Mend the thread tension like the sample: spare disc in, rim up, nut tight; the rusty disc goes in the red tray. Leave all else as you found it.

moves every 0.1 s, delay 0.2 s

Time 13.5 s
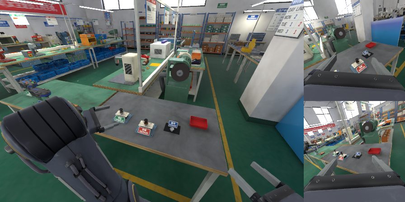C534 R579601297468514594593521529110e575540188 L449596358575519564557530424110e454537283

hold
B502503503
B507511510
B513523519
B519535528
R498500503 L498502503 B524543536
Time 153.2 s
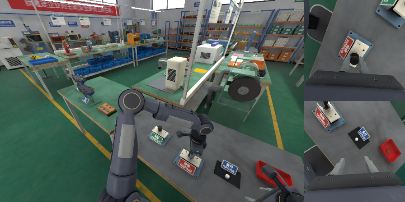C534 R597630284508591542591477534060e577540192 L554644332500600500546500589025e480560335

L500499498500550500500
L500499498500550500500e498515513
L500499498500549500500
L499499498500548500500
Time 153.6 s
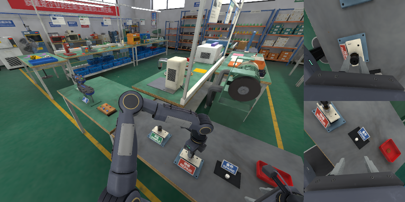C534 R597630284508591542591477534060e577540192 L554644332499600500590500543025e479566339

L499499498500544500500
L499499498499540500500
L499499498499538500500e499514509
L499499498500533500500
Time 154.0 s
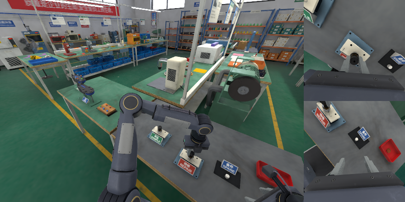C534 R597630284508591542591477534060e577540192 L554644332500600500598500479025e478571343

L499499498500529500500
L499500499500524500500
L499500500500519500500
L500500500500513500500
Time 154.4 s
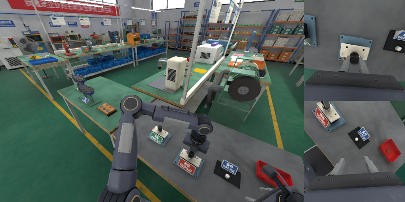C534 R597629284508591542591477534060e577540192 L554643332500600500581500441024e478574345

L499500499500508500500
L499500499500505500500
hold
hold
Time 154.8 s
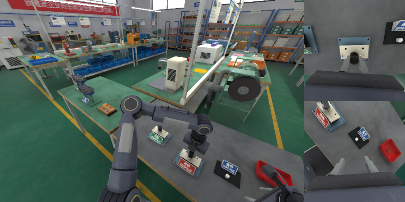C534 R597630284508591542591477534060e577540192 L554643332500600500573500431024e478575346

L499500499500501500516
hold
hold
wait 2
L500499500
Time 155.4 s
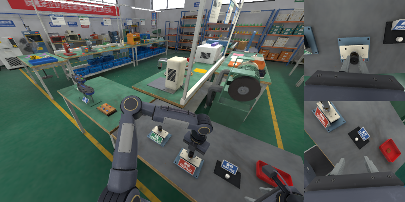C534 R597630284508591542591477534060e577540192 L554644331500600500572500431036e478575346

L500498500
L500494499
L499488499
L495478500501498498503e490492496
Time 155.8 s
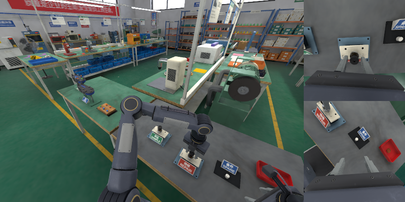C534 R597629284508591542591477534060e577540192 L554643332500600500572500430040e478575346

L489470502503496495510
L475472506506492490500
L463478510507489486519
L462485509507489486500e436472462
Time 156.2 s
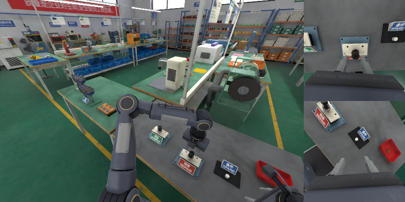C534 R597630284508591542591477534060e577540192 L551634332505600503574498433042e467568341

L468490507506491488500e448471454
L474493506504492490500e460471449
L474493506504492490500e464478450
L473493506503493491500e462497468
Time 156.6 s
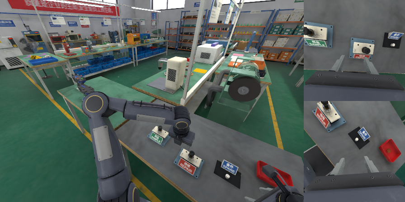C534 R597630284508591542591477534060e578540192 L536628336523596515582489444059e445556322

L473494506503494492500e459516486
L477495506502496494500e465520494
L484496504501497496500e477514496
L491497502
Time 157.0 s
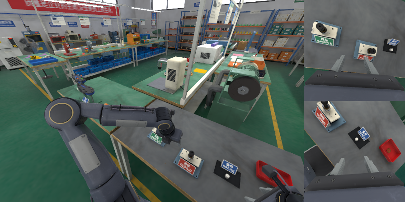C534 R597630284508591542591477534060e578540192 L526625339533592522586481452059e429559313

hold
hold
hold
hold
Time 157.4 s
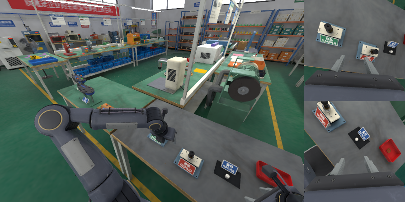C534 R597630284508591542591477534060e578540192 L522625339535591523586479453059e425561312

hold
hold
hold
hold
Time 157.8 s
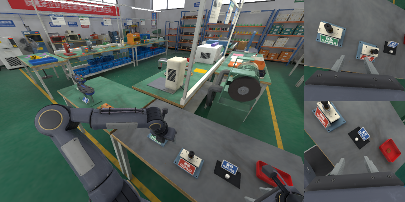C534 R597630284508591542591477534060e578540192 L522625339535591523586479453059e426561312

hold
hold
hold
hold
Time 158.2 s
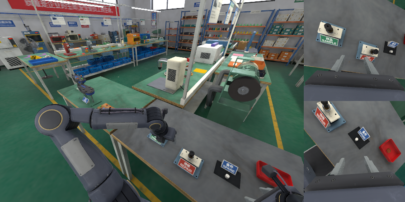C534 R597630284508591542591477534060e578540192 L522625339535591523586479453059e426561312

done
